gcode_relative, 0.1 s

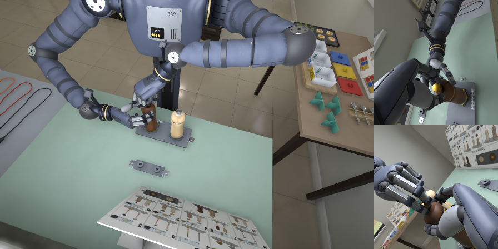R 348 -57 150, -50 86 0, 86 50 1, 47, tips 15 14 124, 24 75 126, 7 75 125, -10 43 56, -22 41 51. L 343 -53 185, 0 1 -100, -31 95 1, 24, tips 15 -27 125, 24 -66 126, 6 -66 125, -10 -41 66, -21 -39 60. Base. Camera 788 42 711, -55 8 -83, 1 100 9

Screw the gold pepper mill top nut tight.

T1 G91 G1 X0.0 Y0.0 Z0.0 A0.0 B0.0 C0.0 S31.6
T2 G91 G1 X0.7 Y0.5 Z0.8 A0.1 B-0.3 C11.0 S23.8
